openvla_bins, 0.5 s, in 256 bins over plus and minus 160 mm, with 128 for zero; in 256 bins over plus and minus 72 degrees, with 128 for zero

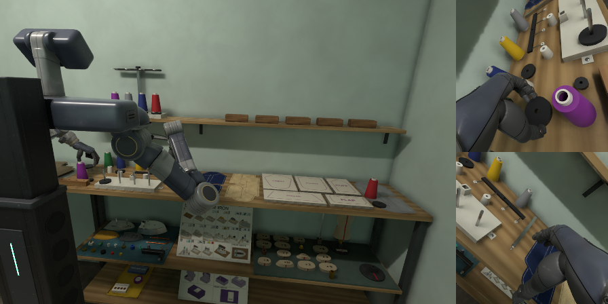R -248 66 1097, -4 94 35, -10 -35 93, 96, tips 15 -12 123, 21 106 124, 4 106 125, -13 107 122, -28 104 102. L -805 73 1349, -2 96 27, -93 8 -35, 48, tips 15 -11 124, 24 -74 126, 7 -75 125, -10 -41 57, -22 -41 51. Base. Camera 522, 3 -96 -27

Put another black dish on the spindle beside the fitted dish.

128 128 128 128 128 128 255 128 128 128 128 128 128 128 128 128 128 128 128 128 128 128 205 113 86 128 134 130 88 128 128 128 128 128 128 128 128 128 128 126 127 128 128 128 128 128 128
